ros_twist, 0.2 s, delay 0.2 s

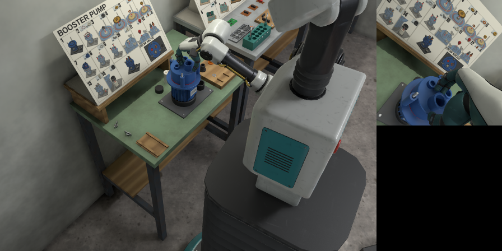R 467 -346 985, 5 -2 -100, 99 -14 6, 43, tips 15 19 124, 24 75 125, 7 77 125, -10 41 58, -22 41 53. Base. Camera -74 542 1898, 33 -54 -77, -86 -52 0

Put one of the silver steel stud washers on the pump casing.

twist: {linear: {x: -0.005, y: -0.039, z: 0.086}, angular: {x: 0.00, y: 0.03, z: 0.06}}
gripper: {position: 0.042}
thumb: {thumb_x: 0.000, thumb_y: 0.000, thumb_z: 0.000}
index: {index_x: 0.000, index_y: 0.000, index_z: 0.000}
middle: {middle_x: 0.000, middle_y: 0.000, middle_z: 0.000}
ring: {ring_x: 0.001, ring_y: 0.000, ring_z: 0.006}
little: {little_x: -0.001, little_y: -0.001, little_z: 0.008}
cmd_vel: {linear: {x: 0.000, y: 0.000}, angular: {z: 0.00}}
